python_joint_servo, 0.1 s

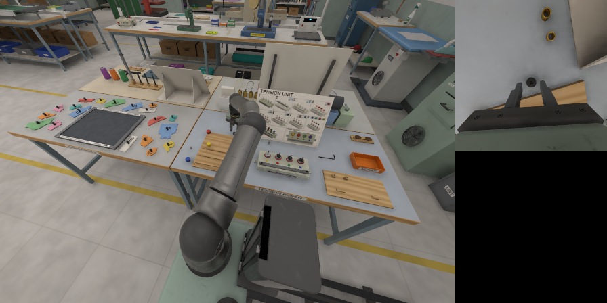R joints 104 73 47 55 131 -68 -139, 100 -688 29, 0 0 -100, -97 25 0, 37. Torso joints 509. Base. Camera -48 75 736, 16 -62 -77, -97 -25 0
arm.servo_j([1.823, 1.281, 0.827, 0.963, 2.282, -1.191, -2.430])
arm.gripper.move(0.037)
torso.move(0.509)
base.move(0.000, 0.000, 0.000)

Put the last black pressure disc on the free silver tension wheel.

arm.servo_j([1.821, 1.304, 0.820, 0.960, 2.271, -1.170, -2.428])
